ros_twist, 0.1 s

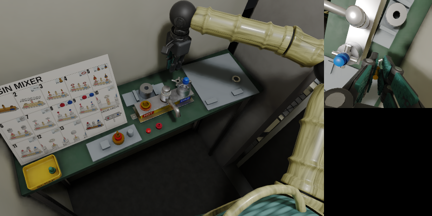R 737 -135 146, 0 0 -100, 96 26 0, 11. Base. Camera 147 155 832, 50 -22 -84, -29 -95 8

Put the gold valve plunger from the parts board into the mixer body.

twist: {linear: {x: -0.130, y: 0.187, z: 0.044}, angular: {x: -0.02, y: -0.05, z: 0.47}}
gripper: {position: 0.000}
cmd_vel: {linear: {x: 0.000, y: 0.000}, angular: {z: 0.00}}
